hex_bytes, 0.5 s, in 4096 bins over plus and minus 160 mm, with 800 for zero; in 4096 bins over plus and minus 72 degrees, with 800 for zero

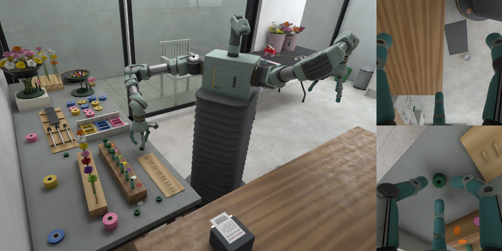R -232 814 1161, 0 100 0, -59 0 -81, 42, tips 0 -29 147, 26 15 146, -25 15 147. L 699 453 1122, 0 100 0, -90 0 44, 142, tips 0 82 147, 71 -41 147, -71 -41 147. Base. Camera 858, 2 51 86, 100 -4 0

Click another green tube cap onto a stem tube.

7FA80490D8037F3801E2780082C7E97D97DF7E483B7D47E5800800800800800800000800800800800800800800800800800800800
